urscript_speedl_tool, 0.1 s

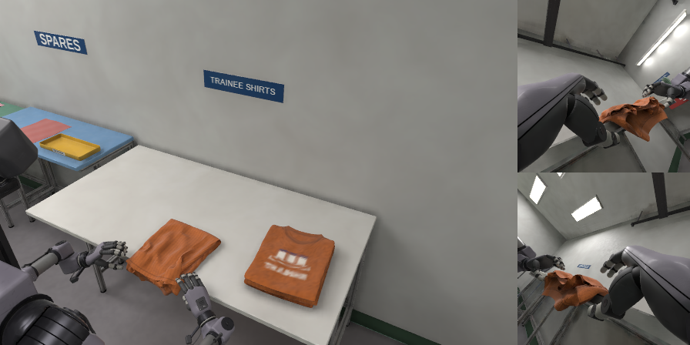R -259 1092 922, -55 31 77, -18 -95 25, 67, tips 15 6 125, 24 88 126, 5 88 125, -14 88 122, -37 89 109. L -528 1091 1060, 95 32 0, -32 95 0, 67, tips 15 -6 125, 24 -88 126, 5 -88 125, -14 -88 122, -37 -88 109. Base. Camera 1900, 1 53 85, 100 -2 0

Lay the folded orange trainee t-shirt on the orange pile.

speedl(in_tool([-0.022, 0.007, 0.016, 0.06, -0.01, -0.04]), a=5) # right
rq_move(76) # right
set_thumb([0.000, 0.000, 0.000]) # right
set_index([0.000, 0.000, 0.000]) # right
set_middle([0.000, 0.000, 0.000]) # right
set_ring([0.000, 0.000, 0.000]) # right
set_little([0.000, 0.000, 0.000]) # right
speedl(in_tool([-0.012, -0.009, 0.029, 0.00, 0.00, 0.00]), a=5) # left
rq_move(76) # left
set_thumb([0.000, 0.000, 0.000]) # left
set_index([0.000, 0.000, 0.000]) # left
set_middle([0.000, 0.000, 0.000]) # left
set_ring([0.000, 0.000, 0.000]) # left
set_little([0.000, 0.000, 0.000]) # left
set_base([0.000, 0.000, 0.00])
